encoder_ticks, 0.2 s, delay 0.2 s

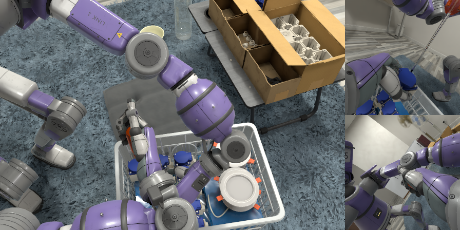R joints 100 12 -51 64 -42 110 -173, 463 9 640, -100 -6 3, -6 100 0, 0, tips 64 96 80, 23 56 83, 5 55 86, -12 52 81. L joints 114 8 -114 24 -19 88 118, 546 34 389, -77 -15 -62, -19 98 0, 64, tips 15 -5 124, 21 -80 126, 4 -89 126, -12 -83 122. Torso joints 22. Camera 751 -225 1166, -29 50 -82, 89 44 -4
3191,2189,1468,2777,1574,3299,84,0,64,96,80,23,56,83,5,55,86,-12,52,81,3343,2142,749,2327,1831,3051,3386,64,15,-5,124,21,-80,126,4,-89,126,-12,-83,122,22

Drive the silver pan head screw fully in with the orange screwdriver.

3198,2180,1464,2763,1574,3316,80,0,65,96,80,22,55,82,5,56,87,-12,53,82,3322,2076,746,2197,1823,3130,3357,49,16,-44,118,21,-57,121,5,-77,124,-11,-79,121,22
